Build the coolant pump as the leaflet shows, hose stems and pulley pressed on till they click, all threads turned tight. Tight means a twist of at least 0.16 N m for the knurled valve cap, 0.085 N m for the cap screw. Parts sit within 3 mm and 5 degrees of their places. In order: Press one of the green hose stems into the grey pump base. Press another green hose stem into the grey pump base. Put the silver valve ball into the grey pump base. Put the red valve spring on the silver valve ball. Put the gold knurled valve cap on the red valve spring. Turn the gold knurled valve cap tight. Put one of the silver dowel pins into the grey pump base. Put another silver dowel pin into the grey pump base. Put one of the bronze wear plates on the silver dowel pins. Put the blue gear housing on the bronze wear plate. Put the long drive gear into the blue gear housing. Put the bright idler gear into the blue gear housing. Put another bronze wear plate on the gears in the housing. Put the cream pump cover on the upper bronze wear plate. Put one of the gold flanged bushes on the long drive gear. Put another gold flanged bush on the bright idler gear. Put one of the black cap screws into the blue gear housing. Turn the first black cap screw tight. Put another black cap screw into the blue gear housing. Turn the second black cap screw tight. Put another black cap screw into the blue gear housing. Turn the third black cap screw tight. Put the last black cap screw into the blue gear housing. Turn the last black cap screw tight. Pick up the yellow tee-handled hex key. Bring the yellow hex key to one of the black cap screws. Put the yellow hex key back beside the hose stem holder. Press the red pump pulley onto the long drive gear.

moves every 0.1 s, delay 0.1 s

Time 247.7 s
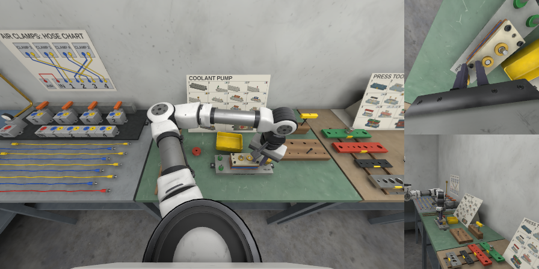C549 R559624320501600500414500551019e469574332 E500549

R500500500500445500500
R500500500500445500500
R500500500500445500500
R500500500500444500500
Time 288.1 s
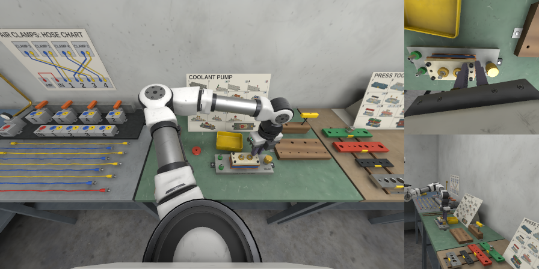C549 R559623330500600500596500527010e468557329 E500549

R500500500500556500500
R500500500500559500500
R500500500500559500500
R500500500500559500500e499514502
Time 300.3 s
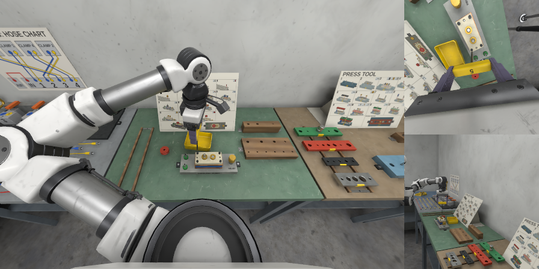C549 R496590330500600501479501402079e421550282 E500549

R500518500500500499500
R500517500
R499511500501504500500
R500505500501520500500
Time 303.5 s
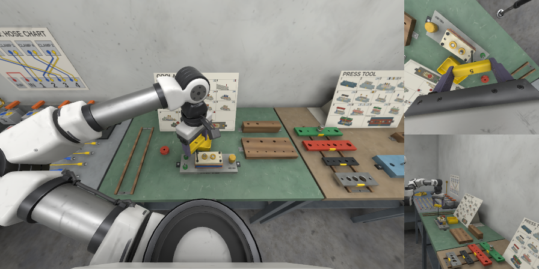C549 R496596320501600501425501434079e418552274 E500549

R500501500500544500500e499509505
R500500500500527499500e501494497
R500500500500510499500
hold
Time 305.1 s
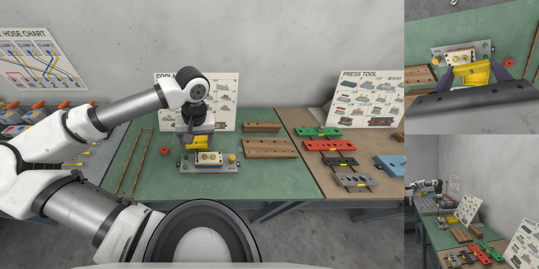C549 R496596320502600500401502489079e418553275 E500549

R500493500500497500500
R503492500500497500500
R516487500500489500500
R532483500500479500500
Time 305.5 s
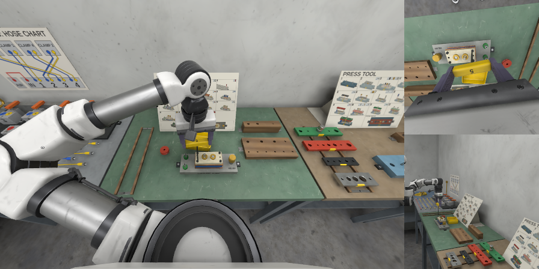C549 R499592320502600500402502479079e420549277 E500549

R543487500500472500500e525468528
R546493501500469500500e527484539
R538500501500472499500e522498537
R527505500500477499500e515502526
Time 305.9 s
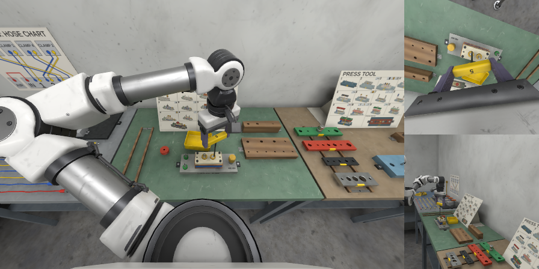C549 R517588320501600500419501441079e430540291 E500549

R513504499500486499500e508502513
R504501500e502503505
Re500502501
R500500500500500500500
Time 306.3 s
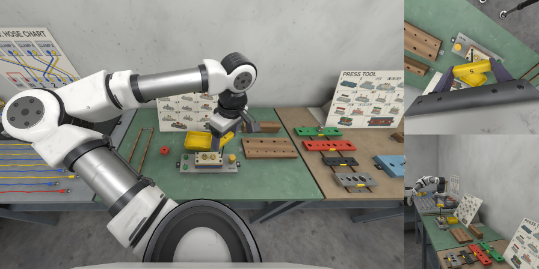C549 R520590320502600500427502432079e432541295 E500549

R500502500
R500510500
R500518500
R500517499
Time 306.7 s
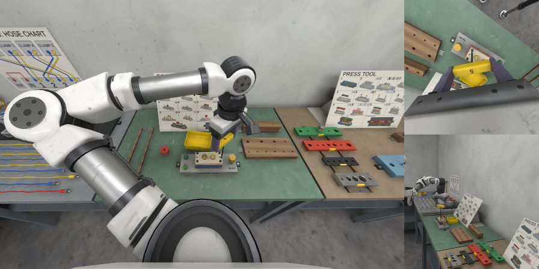C549 R520594320502600500427501432079e432543295 E500549

R500511500500503500500
R500505500500519501500
R500502500500537500500
R500502500500546500500
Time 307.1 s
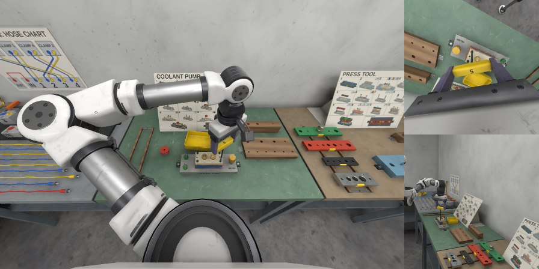C549 R520596320501600500415501447079e432545297 E500549

R500501500499544500500
R500501500500527500500
R500501500500510499500
hold
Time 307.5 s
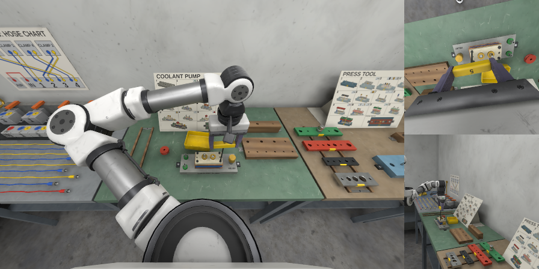C549 R520596320501600500400501495079e432555302 E500549

R500501500
R500501500500503500500
R500501500500520500500e499497498
R500501500500538500500e500497499
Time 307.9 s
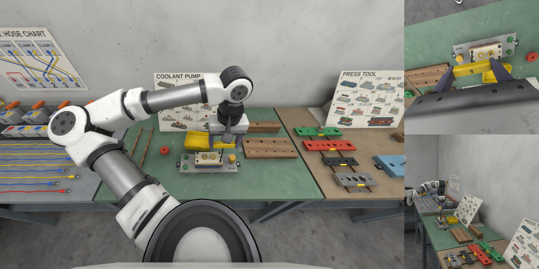C549 R520596320501600500400501501079e432555302 E500549

R500500500500546500500e500494498
R500500500500545500500e501500501
R500500500500529500500
R500500500500512500500
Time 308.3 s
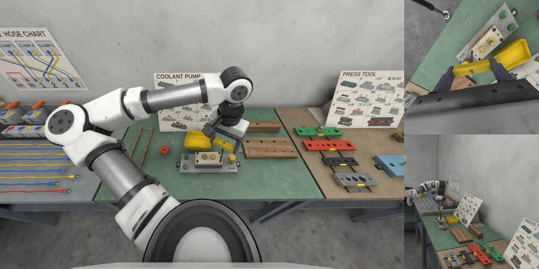C549 R520597320501600499420501559079e432555302 E500549

hold
hold
R500499500500498500500
R500498500500494500500
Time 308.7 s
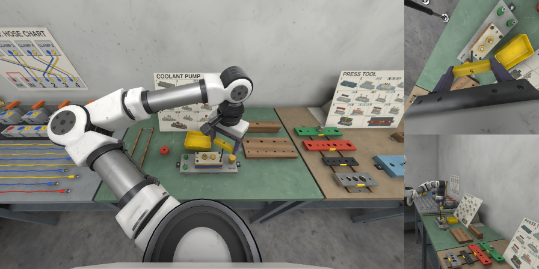C549 R520597320501600499420501560079e432555302 E500549

R500495500500494500500
R500493500500496500500
R500493500500497500500
R500493501500496500500
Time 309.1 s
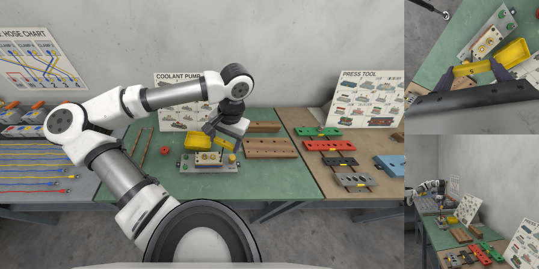C549 R520595320501600499416501555079e432553302 E500549

R500491503500482500500
R500489507500467500500
R500490511500457500500e503470487
R500492515500452500500e504472488
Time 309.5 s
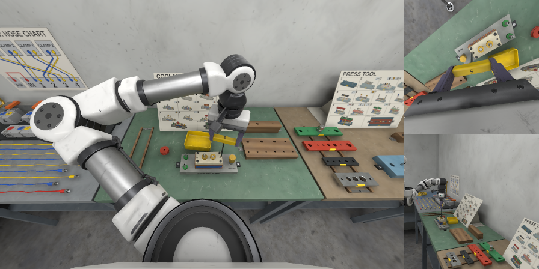C549 R520591322501600499403501523079e433548300 E500549

R500494516500449500500e504487497
R500497515500450500500e503503506
R500501512500456500500e502502504
R500503508500464500500e501500502
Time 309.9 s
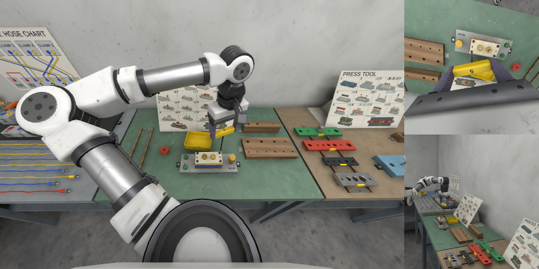C549 R520589329501600500416501445079e435541298 E500549

R500502503500479500500e500501501
R500501501500493500500
hold
hold
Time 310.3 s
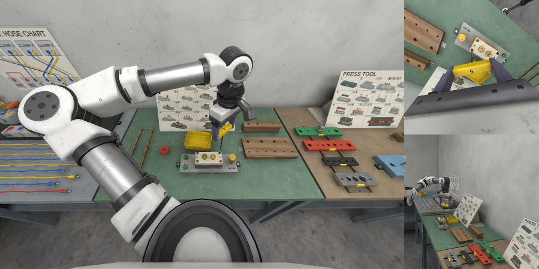C549 R520589330501600500428501431079e435541299 E500549

R500510499
R500519499
R500518500
R500511500500503499500
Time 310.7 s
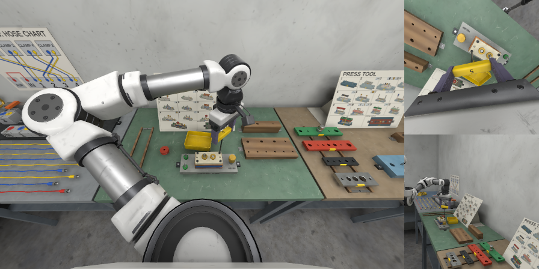C549 R520595330501600500428501431079e434544299 E500549

R499505500501519500500
R500502500501537500500
R500501500500545500500
R500501500499543500500
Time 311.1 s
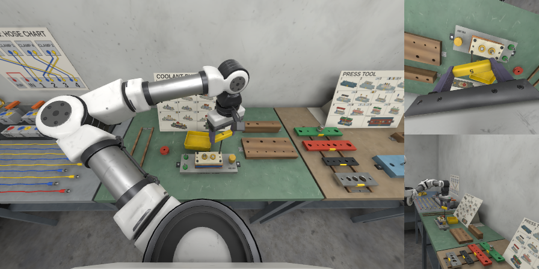C549 R520596330501600500405501469079e433551302 E500549

R500501500499527500500
R500500500500510500500
hold
hold
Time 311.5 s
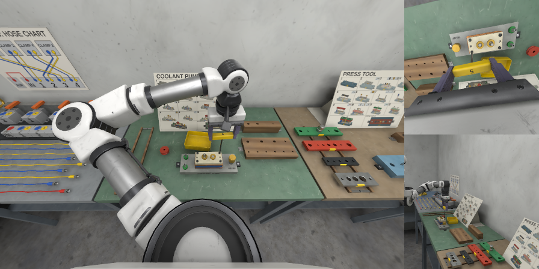C549 R520596330502600500400502492079e433554304 E500549

R500499500499498500500
R500498500499495500500
R500495499500495500500
R500493499500496500500
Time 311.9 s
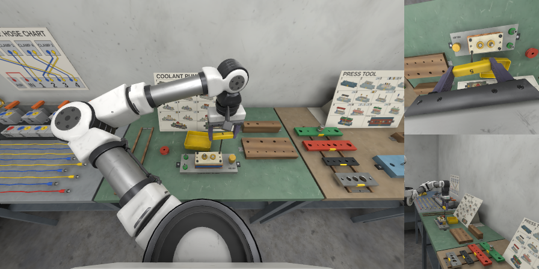C549 R520595330502600500401501487079e434553303 E500549

R500493500
R503492502
R515488510
R530484519500501500500
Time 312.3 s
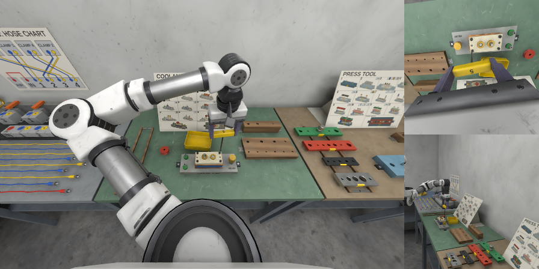C549 R523591332502600499401502486079e436551306 E500549

R542487527500502500500
R549492532501503500500
R551497534501503500500
R552499534501503500500
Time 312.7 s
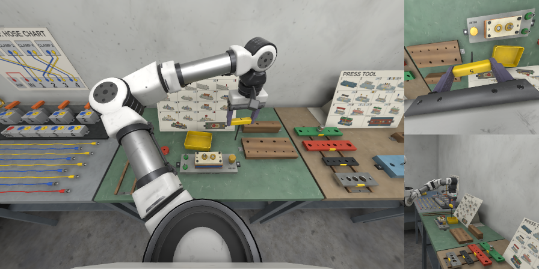C549 R542587345501600499401501489079e456546320 E500549

R552501534
R552502534501502499500
R551503534501503499500
R551505534500503500500
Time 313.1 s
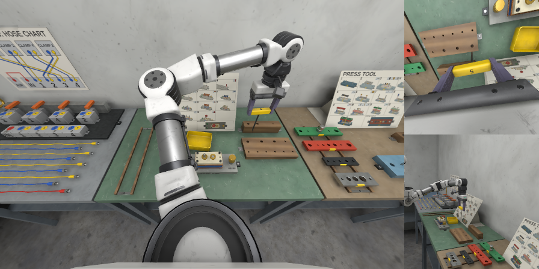C549 R565588359502600499400501493079e480546330 E500549

R552507534501503500500
R551508534501503499500
R549509532501503499500
R545511530501502500500
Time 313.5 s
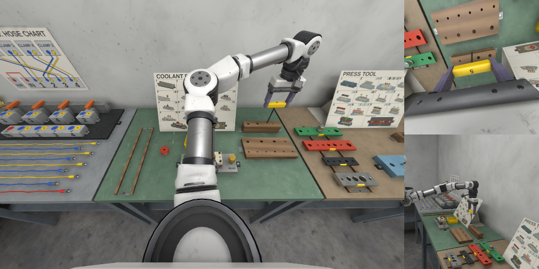C549 R587591373502600498400502497079e506550333 E500549

R534514523501502500500
R522514515501502500500
R510509509
R503504503
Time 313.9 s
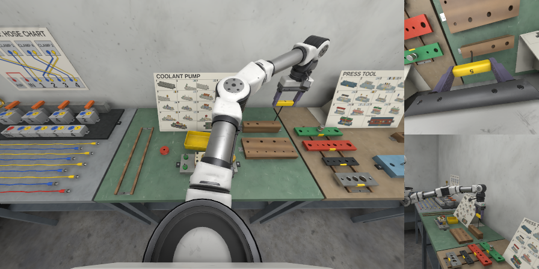C549 R598596380501600499400501500079e522554332 E500549

hold
hold
R500508500
R500515500
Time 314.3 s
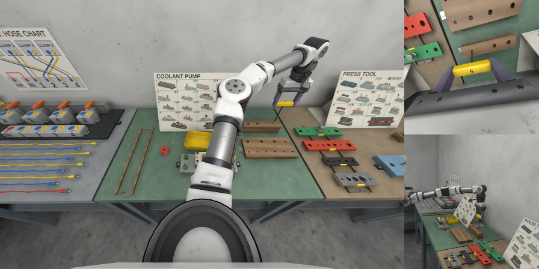C549 R598597380501600499400501500079e522554332 E500549

R500517501
R500514501
R500515500
R500516500
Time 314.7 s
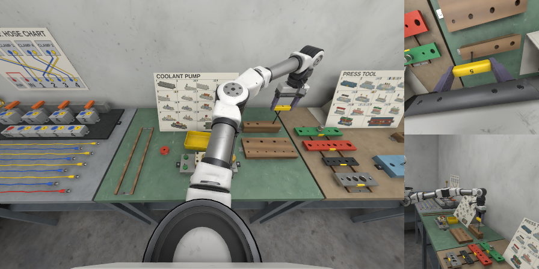C549 R598604381501600499400501500079e520558333 E500549

R500516500
R500516500
R499513500
R500509500
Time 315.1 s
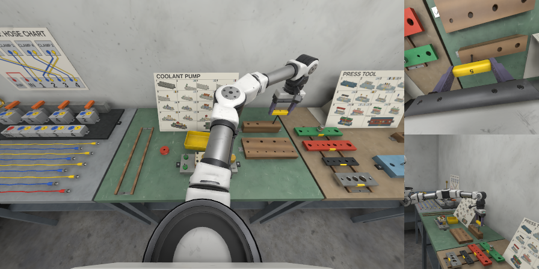C549 R598611381501600499400501500079e519561334 E500549

R500504500
hold
hold
R500500500500500500515
hold
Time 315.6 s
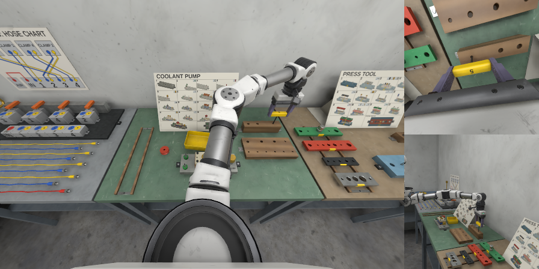C549 R598612381501600499400501500079e519561334 E500549

hold
hold
R500497500
R500483500
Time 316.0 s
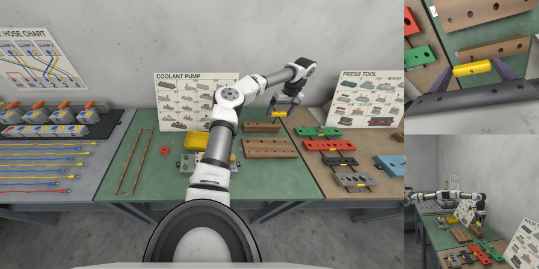C549 R598612381501600499400501500094e519561334 E500549

R497470499500500500466
R481473494500498500500
R462486490500496500500
R448496488500495500500
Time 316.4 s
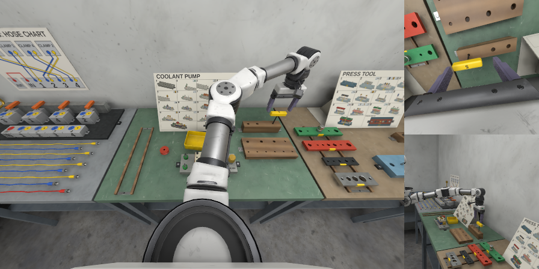C549 R590602379501600500400501497094e510556335 E500549

R441502486499495500500
R439506484499494500500
R439508484499494500500
R438509484499494500500
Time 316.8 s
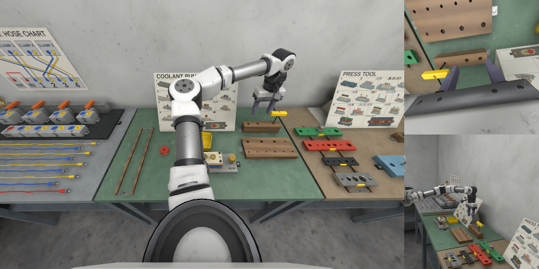C549 R564604372502600500401502488060e481555333 E500549

R439509484499494500500
R439510484499493501500e443499477
R439511484499493501500
R439512484499494500500
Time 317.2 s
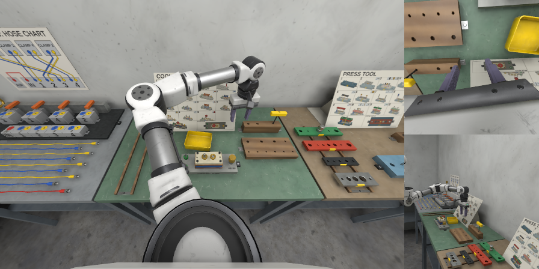C549 R538608366501600500402501479060e457555323 E500549

R439512484500494500500
R439512484500494501500
R440512484499494501500
R441512485499494500500
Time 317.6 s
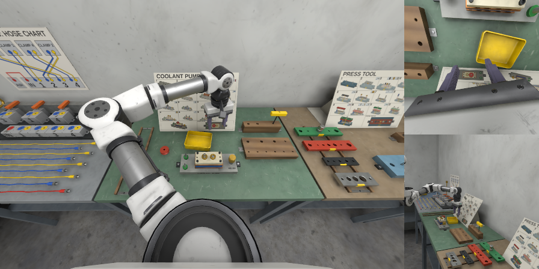C549 R512613359501600500405501470060e436558307 E500549

R441513485500494500500
R441514485500494501500
R441514485499494501500
R441515485499494500500
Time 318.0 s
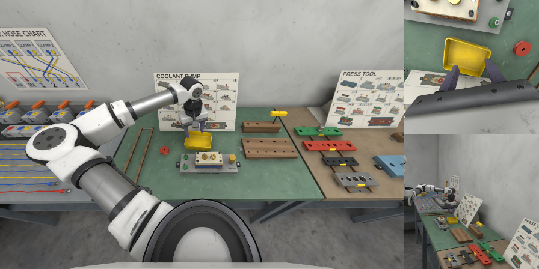C549 R489618353501600501407501463060e424561293 E500549

R441516485500494500500
R444516485500494501500
R449517486500494501500
R461517490500495501500
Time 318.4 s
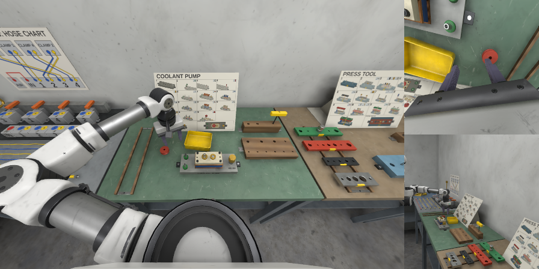C549 R462626346501600500412501453060e413566268 E500549

R474515494500496500500
R487509497
hold
hold
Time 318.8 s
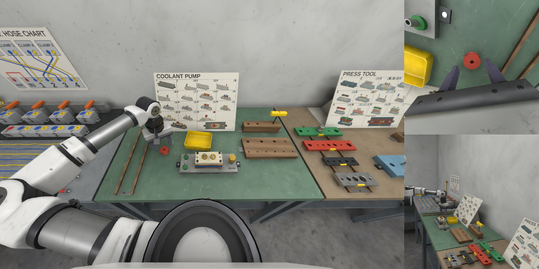C549 R455630344501600501413501450060e412568263 E500549

hold
R500503500500490501500
R499506500499480501500
R499507500499476500500
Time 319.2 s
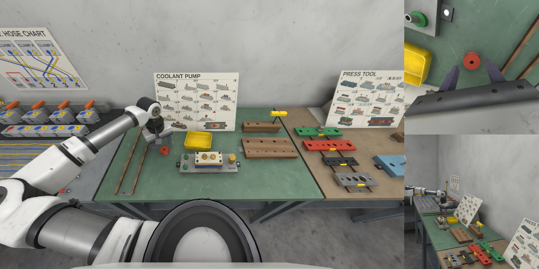C549 R455631344500600500421500438060e412568264 E500549

R500508500500478500500
R500511500500487500500
R500514500500495500500
R500513500
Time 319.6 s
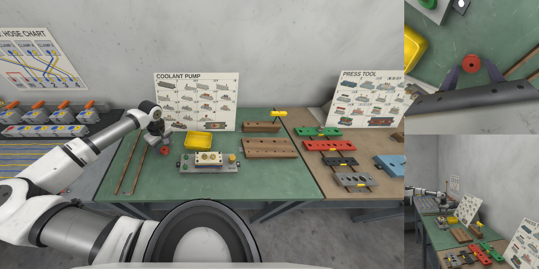C549 R455636344500600500436500423060e412570264 E500549

R500509500500500500460
R500505500500501500460
R500502500500501500460
hold
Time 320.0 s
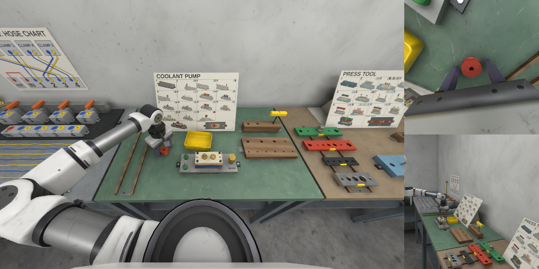C549 R455638345500600500436500423060e412571264 E500549

hold
R500500500500500500460
R500500500500500500490
R500500500500500500490
R500500500500500500490
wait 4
R500496500
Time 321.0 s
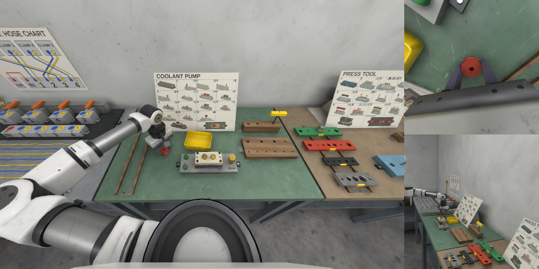C549 R455639345500600500436500423042e412571264 E500549

R502490499500499500500
R510479496500495500500
R520470492500492500500
R532467488500489500500
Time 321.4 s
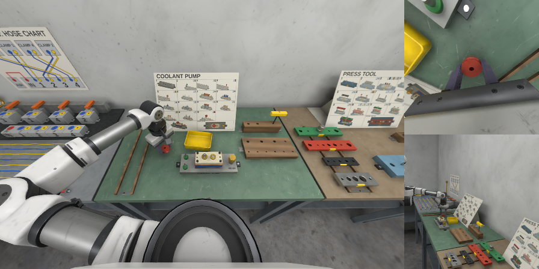C549 R459630343500600500441500419042e412567264 E500549

R540469485500488500500
R545472483500488500500e505484512
R547474482500488499500
R548477482499487499500
